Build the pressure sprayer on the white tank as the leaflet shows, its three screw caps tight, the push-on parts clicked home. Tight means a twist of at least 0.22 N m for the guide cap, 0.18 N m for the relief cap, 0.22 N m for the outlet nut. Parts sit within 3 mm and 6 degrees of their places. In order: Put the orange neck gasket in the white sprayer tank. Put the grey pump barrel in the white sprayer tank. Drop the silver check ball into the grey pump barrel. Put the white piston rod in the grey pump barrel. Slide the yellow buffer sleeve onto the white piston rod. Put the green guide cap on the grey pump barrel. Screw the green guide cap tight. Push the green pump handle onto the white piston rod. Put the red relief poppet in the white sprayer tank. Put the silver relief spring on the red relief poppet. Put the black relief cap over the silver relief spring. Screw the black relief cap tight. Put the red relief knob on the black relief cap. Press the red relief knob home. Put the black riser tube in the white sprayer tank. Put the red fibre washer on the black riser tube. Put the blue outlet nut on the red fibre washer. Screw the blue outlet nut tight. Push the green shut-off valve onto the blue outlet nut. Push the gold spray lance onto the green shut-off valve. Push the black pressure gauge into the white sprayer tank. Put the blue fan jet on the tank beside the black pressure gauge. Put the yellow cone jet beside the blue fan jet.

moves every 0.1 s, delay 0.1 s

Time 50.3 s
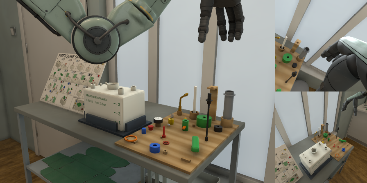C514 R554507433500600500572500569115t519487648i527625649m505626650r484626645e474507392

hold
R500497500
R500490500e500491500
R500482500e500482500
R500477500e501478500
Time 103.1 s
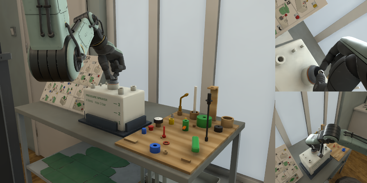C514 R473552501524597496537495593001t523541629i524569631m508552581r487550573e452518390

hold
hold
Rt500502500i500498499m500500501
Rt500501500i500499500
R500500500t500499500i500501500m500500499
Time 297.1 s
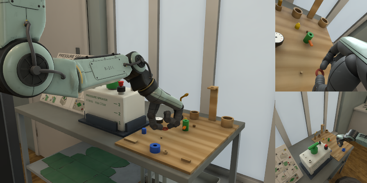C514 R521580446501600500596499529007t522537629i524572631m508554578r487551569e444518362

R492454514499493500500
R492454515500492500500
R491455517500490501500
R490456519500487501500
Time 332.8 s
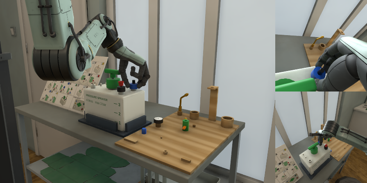C514 R493554492499599514599499516026t519535648i531581650m508578649r486552568e454518391

Rt503510498
Rt502508498i499494498
Rt501503500i500498500m500499500
R499499500500499500500t500499500i500501500m500501500
R499499500500498500500
Rt500499500m500501500
R500499500500498500500t500499500i499500500
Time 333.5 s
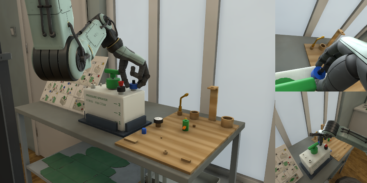C514 R493554492498599514598499518029t519534648i531583650m508580650r486552568e454518391

R500500500500496500500t500497500i500502500m500502500
R500500499499488500500
R501500499500480500500m500502500
R502500499500474501500m500501499
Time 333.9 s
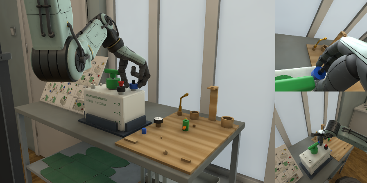C514 R493554492497599513596499527033t519531648i531584650m508582650r486552568e454518389

R502500499500471501500i500499500r500499501
R502500500501470500500t500499500m501500500r500498505
R502500501501470500500m500500501r501497508
R502500500500470500500r501498507
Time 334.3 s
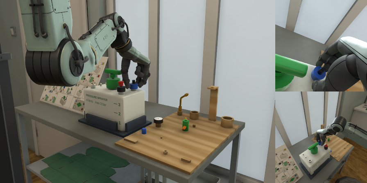C514 R493554492492599510576500565034t519531648i531584650m508583649r486551569e454519383

R501500500500470500500r500499506
R501500501500471500500t501499500
R502500501500471500500r500500502
R502500501500470500500
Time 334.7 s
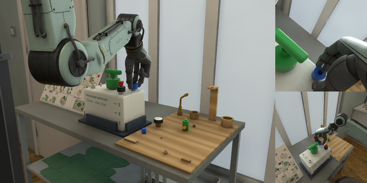C514 R494554492488599505540500592035t519530648i531584650m508583650r486549578e457519384

R501500501500468501500r500500501
R501500502500466501500
R501500502500463500500
R501500502500461500500
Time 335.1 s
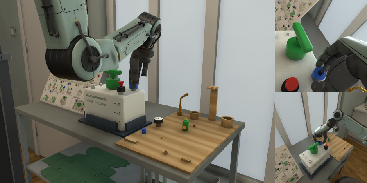C514 R494554492487599499492500600035t520529648i531584650m508583650r486549579e464517392

R501500502499459500500
R500500502499459500500
R499499502499472501500
R500499501499489501500
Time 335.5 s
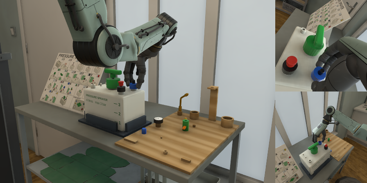C514 R494554493490599492436500577035t520529648i531584650m508583650r486549579e475510407

hold
hold
hold
R500500500
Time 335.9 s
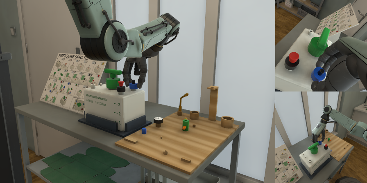C514 R494554493490599490429500570035t520529648i531584650m508583650r486549579e477509410

Rt500502500i500496499m500497500
Rt500504500i500493499m500495500
R500500499500501500500t500504500i500494500m500495500
R500500499500502500500t500504500i500501500m500498500
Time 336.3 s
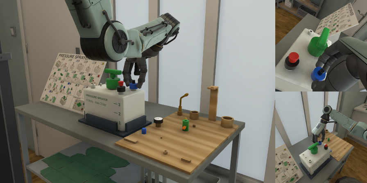C514 R494554493490599490429500570030t520532648i531581650m508580650r486549579e477509410

R500500499500502500500t500499500i499499500
R500500499500502500500t500504499i499496499m500497499
R500500499500506500500t501509498i499492499m500494498r500500496
R501500499500515500500t501511497i499493498
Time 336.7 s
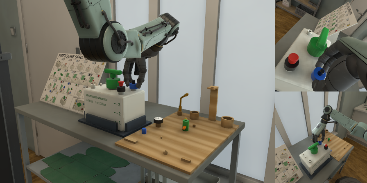C514 R494554493490599491431500572029t520532648i531581650m508579650r486549579e477509409

R501500498500524499500i499493498m500494497
R500500497500534499500t501512497i499493498m500493497r500500497
R500500497500539500500t501513497i499492498m500492497r500500497
R500500497501539500500r500501497
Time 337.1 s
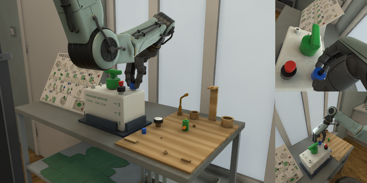C514 R494554492488599494461500592026t519534648i531580650m508579650r486549575e470514400

R499500497501537499500t502512497r500501497
R499500498500534499500r500501497
R499500498500531500500
R499500498500530500500r500501497
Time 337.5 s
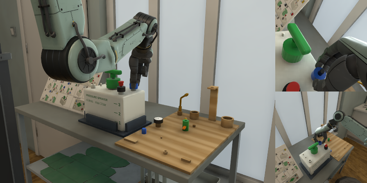C514 R494554492487599502516500599026t519534648i531580650m508579650r486550571e460518388

R498500498500530499500
R498500498500530499500
R498500499500530500500
R498500499500530500500
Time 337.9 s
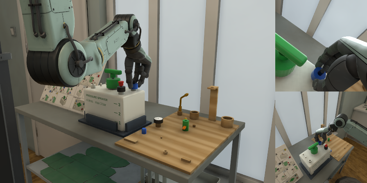C514 R494554492489599508558500581026t519534648i531580650m508579650r486551568e455519382

R498500499500529499500
R498500500499530499500
R498500500499532500500
R498500500500533500500
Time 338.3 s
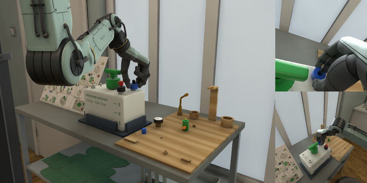C514 R493554492494599512588499547026t519534648i531580650m508579650r486551568e454518385

R498500500500522500500
R499499500499508500500
hold
R499499500500500500500t503512497r500501499
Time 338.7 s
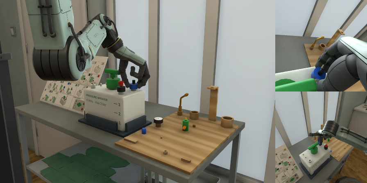C514 R493554492499599513599499516026t519534648i531580650m508579650r486551568e454517392

hold
hold
R499500500t502510498i499493498m499494498
R499500500500499501500t501504499i499497499m500497499
